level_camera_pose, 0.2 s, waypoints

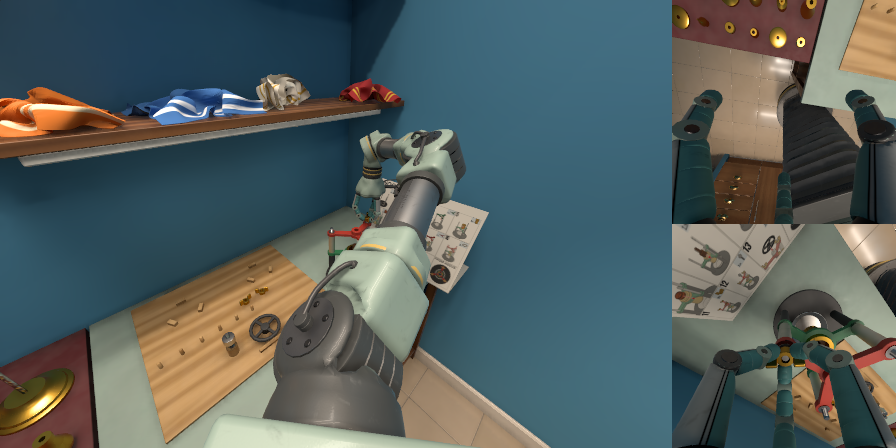R 113 411 698, 0 100 0, -55 0 -84, 15, tips 0 -14 145, 13 8 146, -14 9 146. L -423 310 -19, 0 100 0, 10 0 99, 142, tips 0 82 147, 71 -41 147, -71 -41 147. Base. Head -84 32. Camera 635, 0 53 85, 100 0 0
R528603425500600500445500416015t500500500i500500500m500500500 L394577245500600500510500599142t500500500i500500500m500500500 B500500500 E500500

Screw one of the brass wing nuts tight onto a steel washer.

R528603424500600500407500463000t500507497i484496493m515494493
